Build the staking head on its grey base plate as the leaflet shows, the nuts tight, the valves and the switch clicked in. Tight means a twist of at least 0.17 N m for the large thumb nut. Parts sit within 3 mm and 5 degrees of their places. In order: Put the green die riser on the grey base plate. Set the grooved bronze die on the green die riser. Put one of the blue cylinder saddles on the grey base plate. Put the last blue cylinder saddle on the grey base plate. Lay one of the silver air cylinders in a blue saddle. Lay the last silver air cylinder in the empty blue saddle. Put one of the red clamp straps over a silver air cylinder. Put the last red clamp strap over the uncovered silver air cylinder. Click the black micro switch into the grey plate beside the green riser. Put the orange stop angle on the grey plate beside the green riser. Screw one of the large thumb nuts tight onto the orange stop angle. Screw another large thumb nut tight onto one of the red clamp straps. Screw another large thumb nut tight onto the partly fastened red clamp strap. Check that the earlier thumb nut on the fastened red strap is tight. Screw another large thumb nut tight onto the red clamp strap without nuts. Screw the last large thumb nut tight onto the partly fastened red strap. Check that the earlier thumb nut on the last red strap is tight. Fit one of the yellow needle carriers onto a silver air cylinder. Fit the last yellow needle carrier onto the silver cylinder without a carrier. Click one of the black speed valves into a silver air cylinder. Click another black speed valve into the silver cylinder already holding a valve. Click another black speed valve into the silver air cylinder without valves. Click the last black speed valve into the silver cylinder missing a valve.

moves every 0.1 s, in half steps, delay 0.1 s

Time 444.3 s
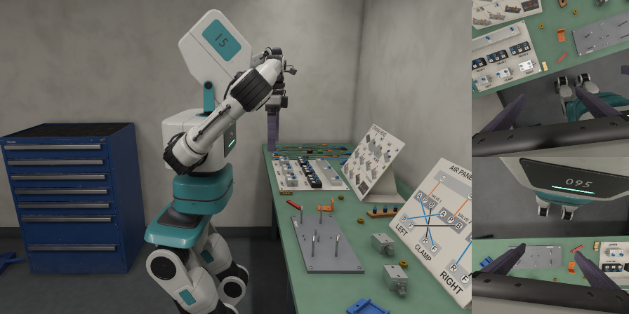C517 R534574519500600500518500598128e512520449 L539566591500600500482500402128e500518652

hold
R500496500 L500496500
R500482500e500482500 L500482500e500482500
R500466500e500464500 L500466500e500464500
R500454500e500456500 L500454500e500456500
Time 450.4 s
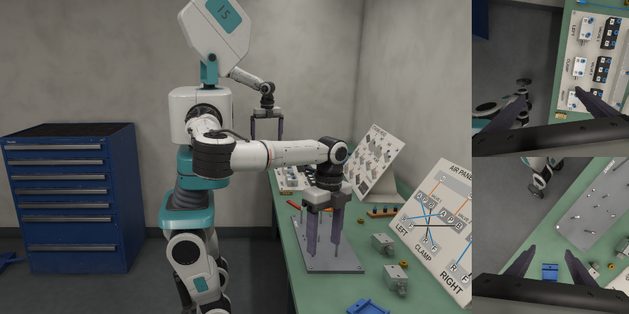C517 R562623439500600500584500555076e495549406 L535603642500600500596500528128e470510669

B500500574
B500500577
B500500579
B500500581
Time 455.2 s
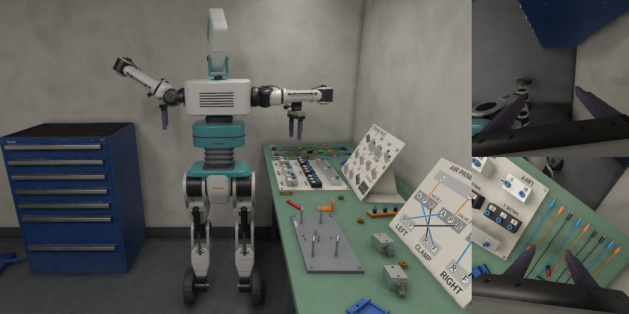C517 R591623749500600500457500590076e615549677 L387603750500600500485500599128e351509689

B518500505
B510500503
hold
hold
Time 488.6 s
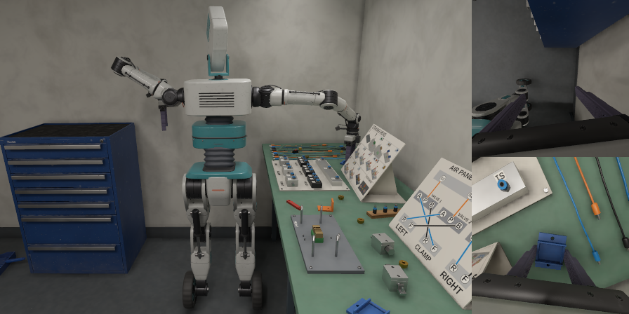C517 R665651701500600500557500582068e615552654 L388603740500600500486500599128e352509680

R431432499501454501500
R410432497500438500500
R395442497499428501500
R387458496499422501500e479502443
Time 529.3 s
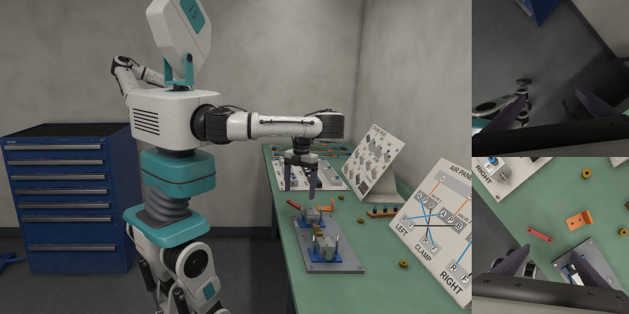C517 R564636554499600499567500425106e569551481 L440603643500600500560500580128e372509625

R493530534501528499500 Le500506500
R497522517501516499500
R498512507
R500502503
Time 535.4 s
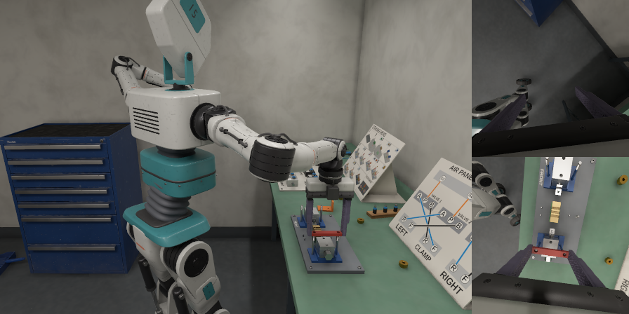C517 R569631467500600499600500498091e522552410 L440603643500600500560500580128e372509625

hold
R499496499
R499486499
R499480499
R500480500
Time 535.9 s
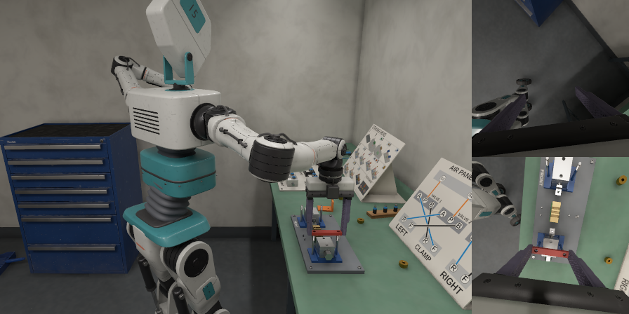C517 R569630467500600500600500498091e521552410 L440603643500600500560500580128e372509626

R501488501
hold
hold
hold
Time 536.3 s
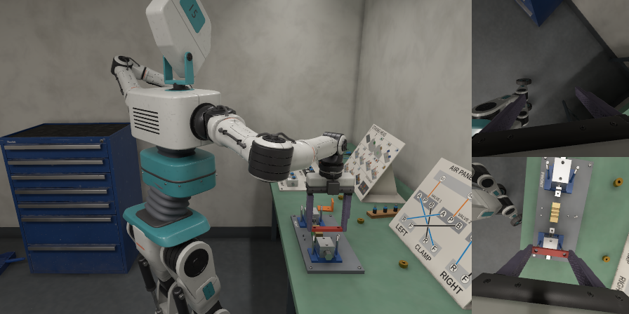C517 R569627467500600500600500498091e521552410 L440603643500600500560500580128e372509625

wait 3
R499512499e500506500
R499522499e501504501
R499522499e500502500
R500516500e500500500
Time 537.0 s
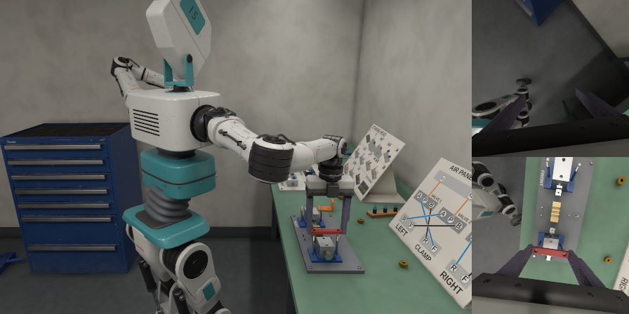C517 R569629467500600499600500499091e521553410 L440603643500600500560500580128e372510625

R499510499
R500502500
hold
hold
R500512500
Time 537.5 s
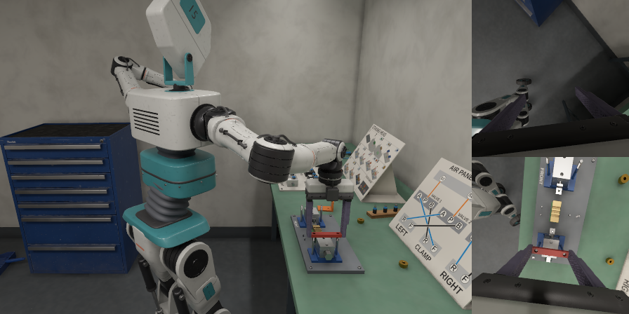C517 R569632467500600500600500498091e521553410 L440603643500600500560500580128e372509625

R500522500
R500522500
R500516500
R500508500
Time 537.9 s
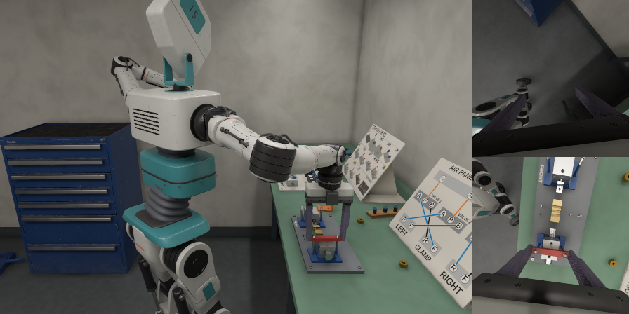C517 R569635467500600500600500499091e522553411 L440603643500600500560500580128e372509625

R500502500
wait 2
R500502500500500500510
R500502500500500500509
hold
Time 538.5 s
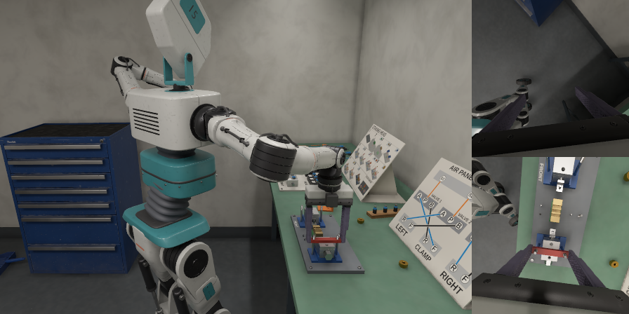C517 R569636467501600500600499499091e522552411 L440603643500600500560500580128e372509625

hold
hold
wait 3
R500482500 L500500500500518500500
R501460499500502500500 L500500500500538500500
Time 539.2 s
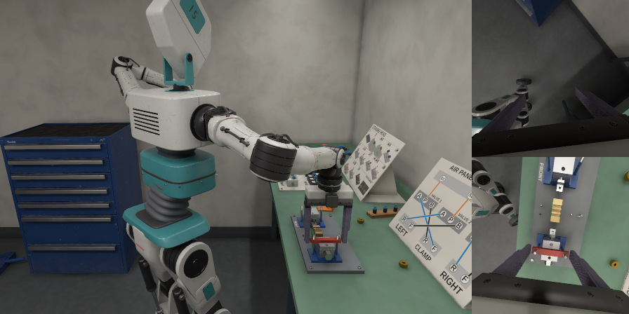C517 R569637467500600500600500499100e522552411 L440603643500600500560500580128e372509625

R510442485496516498500 L499502501500560500500
R521436470493534496506e487510495 L499502501500576500500
R537452449490556490500 L500502500500578500500
R549476432488574487500 L500502500500572500500
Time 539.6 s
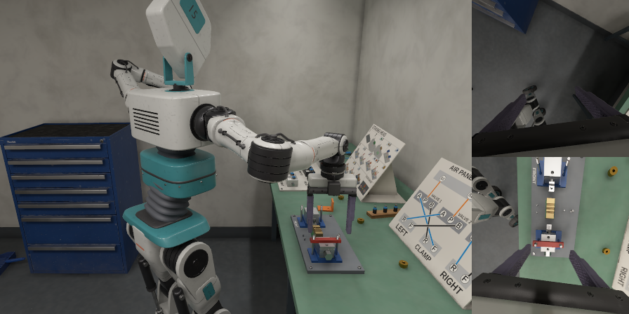C517 R571625463502600497599498486100e520553410 L439603643500600500588500548128e370513627

R553490425488580484500 L500502500500554500500
R552496430489576483500e499504499 L501500501500534500500
R543498438492566483500 L500500500500516500500
R534498452493554484500
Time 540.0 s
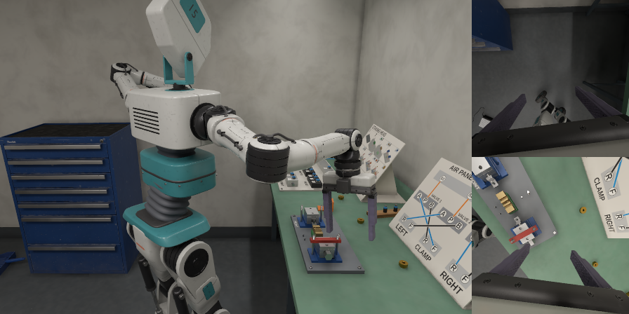C517 R583621448508599486574484435106e519553409 L440604643500600500600500508128e369516628

R524498467495536489500
R516500479497522491500 L500500500500500500500
R507500490497510494500
hold
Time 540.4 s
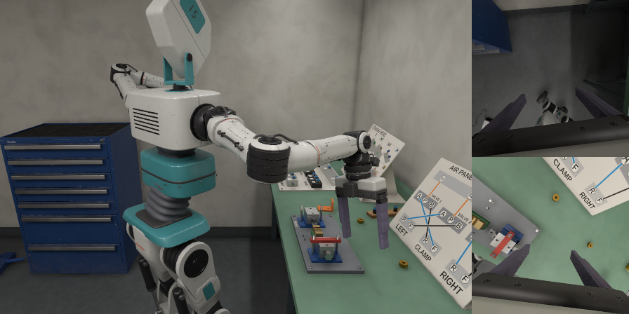C517 R588621440512597480551477417106e519553410 L440604643500600500600500506128e368517628

R500500500500500500500
R500500500
B500500501
B500500508
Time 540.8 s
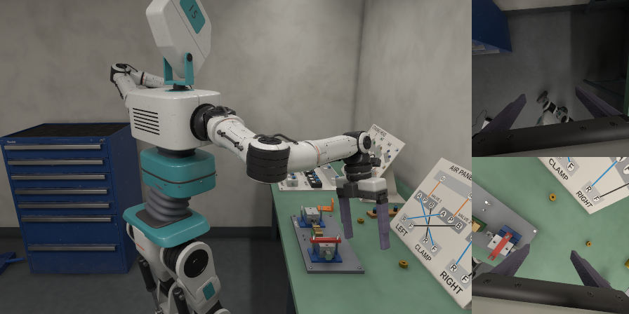C517 R589621439513597479548476416106e519553410 L440604643500600500600500506128e368517628

B500500522
R500500503 L497500500 B500500538
B500500551
R500500503 B500500560
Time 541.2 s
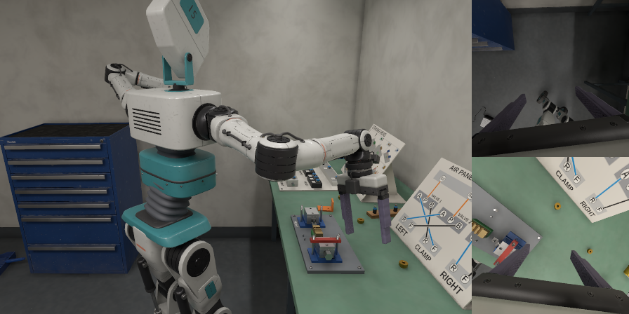C517 R593621449514597480553476419106e526553415 L431604643500600500599500513128e361517623

R501500501 B500500567
B500500570
L497500500 B500500569
B500500564
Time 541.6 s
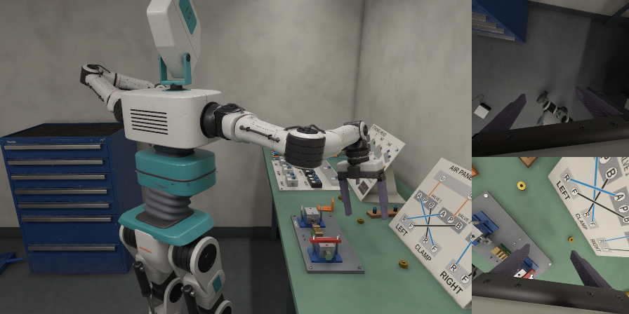C517 R604621481517597483568476431106e545553434 L406604639500600500595500532128e342517605

L500500500 B500500555
B500500543
L503500500 B500500530
R500500497 B500500515
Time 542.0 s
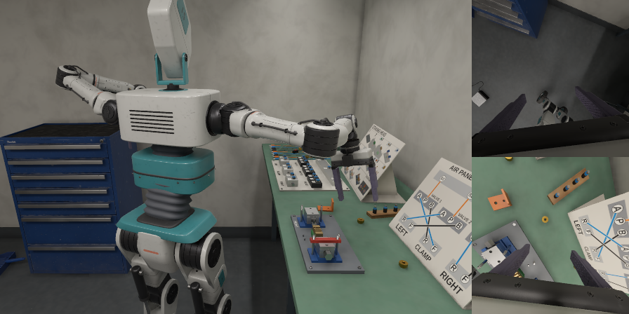C517 R607621510520597486579476444106e558553453 L386604631500600500588499548128e328518587

R499500496 L503500500 B502500504
R500500497 L501500501 B506500500
B512500502
B518500504
